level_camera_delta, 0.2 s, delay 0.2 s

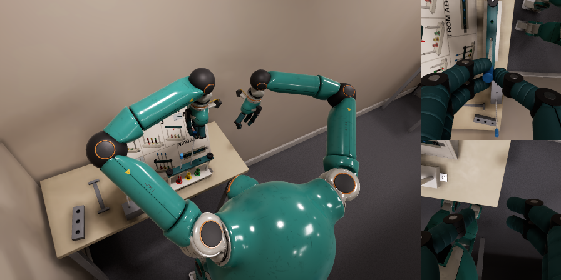R 256 791 705, 0 100 0, 75 0 67, 34, tips 0 -26 145, 12 25 147, -12 25 146. L 47 690 550, 2 100 3, 49 2 -87, 1, tips 0 10 145, 12 -8 146, -12 -8 146. Base. Camera 1888, 11 79 60, 99 -14 0

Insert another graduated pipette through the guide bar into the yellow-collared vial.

R500500500500500500501t500500500i500500500m500500500 L499542500500500500499t500496498i500503499m500503499 B500500500
